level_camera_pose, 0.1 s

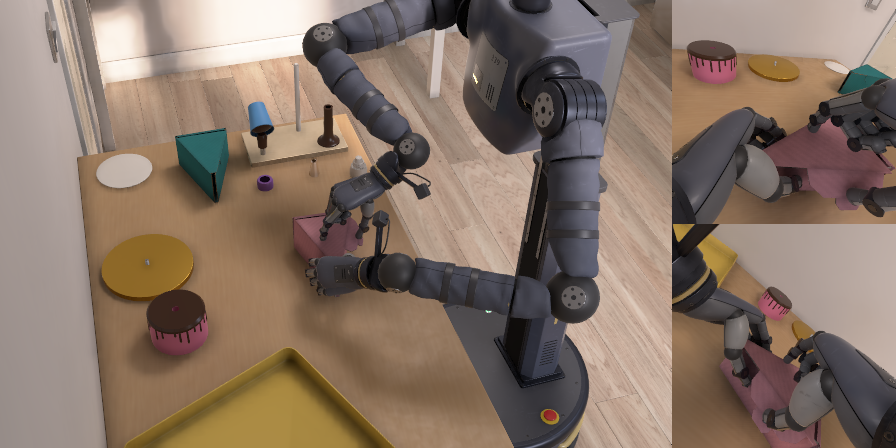R 9 1226 1346, -27 96 -12, -88 -29 -37, 46, tips 14 5 124, 15 87 125, 6 44 74, -10 40 66, -21 39 59. L -15 1268 1305, -11 65 75, 99 0 14, 37, tips 15 -17 125, 21 -71 126, 3 -67 126, -12 -63 122, -28 -65 109. Base. Camera 2167, 0 66 75, 100 0 0
R502806587473596488412471463046t500500500i500500500m500500500r500500500l500500500 L496817576489565575599500514037t500500500i500500500m500500500r500500500l500500500 B500500500

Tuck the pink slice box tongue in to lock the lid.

R501809587463592484416460464046l500501499 L496817576490565575599500514023t501478496i500515496m500505498r499501500l500499500
